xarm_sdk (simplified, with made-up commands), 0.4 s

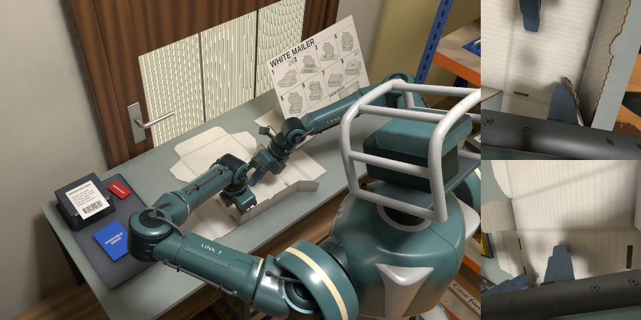R 494 -31 17, 20 52 -83, 11 -85 -51, 0. L 430 66 32, 9 -22 -97, -100 3 -10, 0. Base. Camera -204 578 1059, 54 -44 -72, -62 -78 1
right.set_servo_cartesian([493.7, -30.9, 16.5, -148.3, -13.0, -0.5])
right.set_gripper_position(0)
left.set_servo_cartesian([429.8, 65.6, 32.3, -174.4, -12.3, -92.7])
left.set_gripper_position(0)
base.move(0.0, 0.0, 0.0)

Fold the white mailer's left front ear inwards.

right.set_servo_cartesian([493.0, -31.9, -9.2, -149.9, -11.9, -0.1])
right.set_gripper_position(3)
left.set_servo_cartesian([416.7, 55.3, 30.1, -174.6, -12.5, -92.6])
base.move(0.1, 0.1, 0.0)
